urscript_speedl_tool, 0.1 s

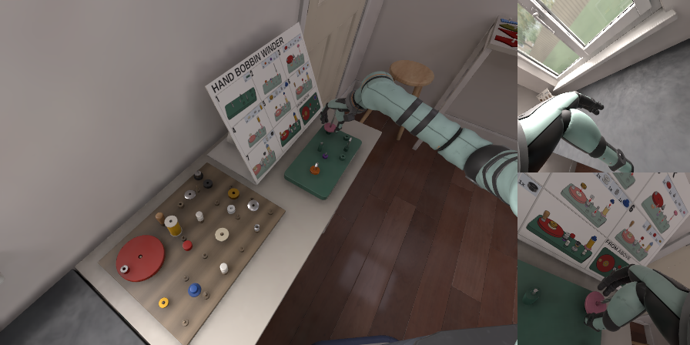R 244 554 618, 1 100 -2, -52 2 85, 40, tips 13 13 105, 20 65 106, 5 65 106. L -112 294 -304, 0 100 0, 100 0 8, 81, tips 13 10 103, 18 -89 104, 3 -90 105. Base. Camera 612, 2 79 61, 100 -3 0

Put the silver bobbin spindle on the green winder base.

speedl(in_tool([0.183, -0.056, -0.070, 0.00, -0.02, -0.24]), a=5) # right
rq_move(102) # right
set_thumb([0.000, 0.000, 0.000]) # right
set_index([0.000, 0.000, 0.000]) # right
set_middle([0.000, 0.000, 0.000]) # right
speedl(in_tool([0.000, 0.000, 0.000, 0.00, 0.00, 0.00]), a=5) # left
rq_move(0) # left
set_thumb([0.000, 0.000, 0.000]) # left
set_index([0.000, 0.000, 0.000]) # left
set_middle([0.000, 0.000, 0.000]) # left
set_base([0.000, 0.000, 0.00])
